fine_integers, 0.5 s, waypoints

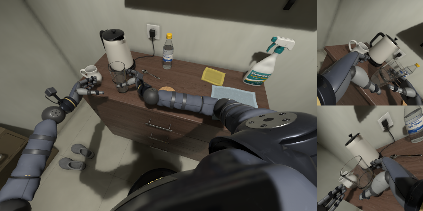R 635 -97 91, 66 69 -28, 72 -69 1, 96, tips 15 -12 123, 21 106 124, 4 106 125, -13 107 122, -28 103 103. L 640 35 98, 9 -97 -24, -100 -9 0, 96, tips 15 12 123, 21 -106 124, 4 -106 125, -12 -107 121, -27 -102 104. Camera 113 -33 557, 50 -26 -83, -46 -89 0
63532,-9714,9120,-20136,-8724,-15214,9600,1499,-1238,12261,2119,10566,12424,360,10617,12511,-1288,10660,12200,-2788,10283,10310,64015,3480,9796,14600,-13318,11412,9600,1519,1241,12290,2093,-10552,12427,377,-10617,12518,-1224,-10671,12128,-2718,-10159,10368

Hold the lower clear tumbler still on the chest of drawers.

60903,-13391,17833,-23038,-11187,-10863,9600,1538,-1308,12292,2114,10565,12437,369,10633,12581,-1278,10569,12176,-2823,10470,10264,64023,3489,9795,14606,-13315,11413,9600,1517,1254,12340,2094,-10547,12430,384,-10607,12485,-1218,-10690,12123,-2811,-10462,10143
